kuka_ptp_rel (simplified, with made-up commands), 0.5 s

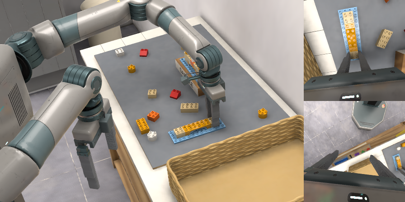R joints 114 39 -87 115 -66 98 -102, 493 -170 1039, 0 0 -100, 0 100 0, 128. L joints 99 44 -114 86 97 -72 74, 668 338 774, 1 0 -100, -56 83 0, 30. Torso joints 578. Base. Camera 967 -986 1931, -29 74 -61, 96 27 -13

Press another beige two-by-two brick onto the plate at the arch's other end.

R: PTP_REL {A1 0.07, A2 0.07, A3 0.05, A4 0.12, A5 0.07, A6 0.01, A7 0.07}
L: PTP_REL {A1 1.01, A2 0.23, A3 0.45, A4 0.47, A5 0.40, A6 -1.16, A7 0.14}
L: GRIP(0.2)
